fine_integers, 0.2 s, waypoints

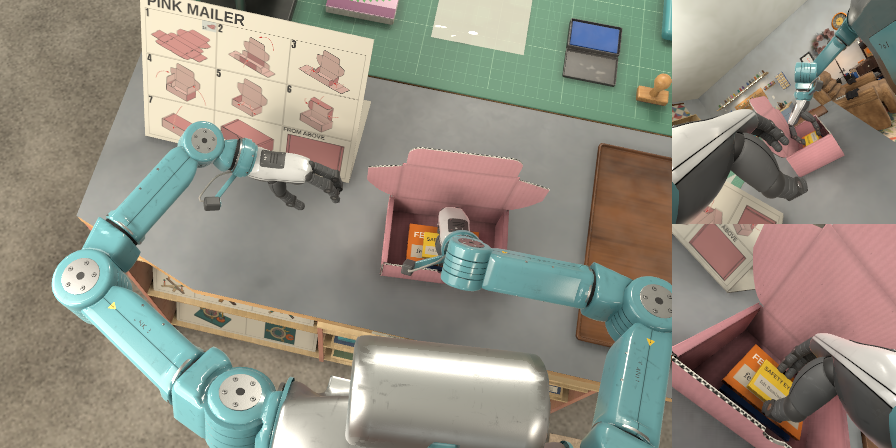R 481 -3 42, 0 0 -100, 100 9 0, 45, tips 15 14 124, 21 74 126, 4 74 125. L 474 234 135, -7 -52 -85, -24 84 -50, 55, tips 15 -12 125, 21 -82 126, 4 -81 125. Base. Camera -19 97 1283, 37 8 -93, 22 -97 1
48088,-326,4165,21196,23152,-50,4468,1468,1431,12434,2093,7372,12552,380,7427,12502,47420,23371,13540,3178,-28862,8030,5522,1535,-1155,12454,2113,-8215,12551,442,-8139,12530,0,0,0

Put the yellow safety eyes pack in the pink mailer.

48070,-369,4026,21209,23162,-114,4563,1468,1331,12434,2093,7472,12552,380,7527,12502,47466,23349,13506,3182,-28878,8015,5494,1523,-1157,12455,2115,-8196,12551,444,-8153,12532,-3,0,-1
